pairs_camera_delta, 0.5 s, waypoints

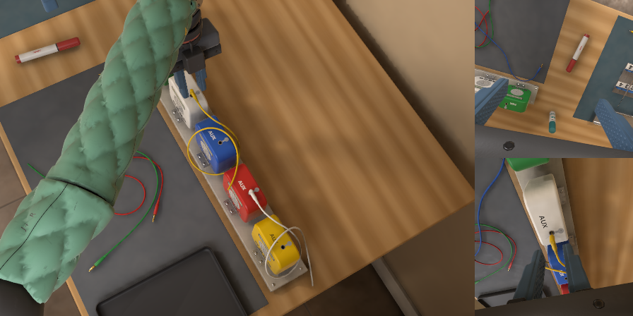R -81 -129 973, 6 57 82, 88 -42 22, 24. L -324 -287 853, -6 37 93, -56 -78 27, 110. Camera 1004, 6 -37 -93

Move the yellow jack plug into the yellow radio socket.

R: position x=+0 y=+6 z=+15 rotation rx=+0.0 ry=+0.2 rz=+0.4 | L: position x=+0 y=+0 z=+0
